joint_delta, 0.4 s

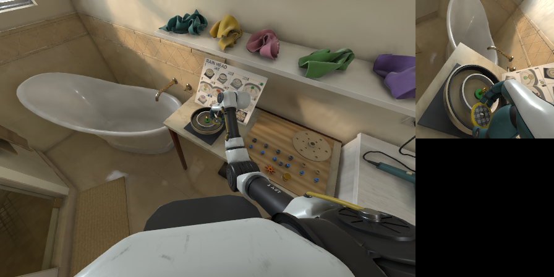R joints 32 -7 81 15 -83 -34, 583 -117 960, -1 0 -100, 79 62 -1, 42, tips 15 18 124, 24 75 125, 6 76 125, -10 42 56, -22 42 51. Torso joints 458. Base. Head -6 56. Camera 63 -10 1548, 56 -6 -83, -11 -99 0

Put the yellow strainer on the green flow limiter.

R624473273507593445485t500514498i499493499m500492498r500500500l501499501 B500500500
